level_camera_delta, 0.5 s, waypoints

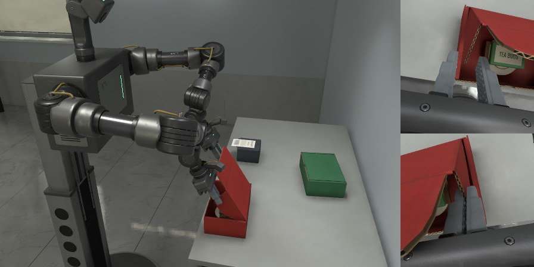R 53 780 993, 47 88 -9, -22 2 -98, 2. L 77 744 1218, 51 85 -15, -25 -2 -97, 24. Base. Camera 935, -1 46 89, 100 2 0

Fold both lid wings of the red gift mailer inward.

R501500502500500500498 L508496543490542476540 B500500500
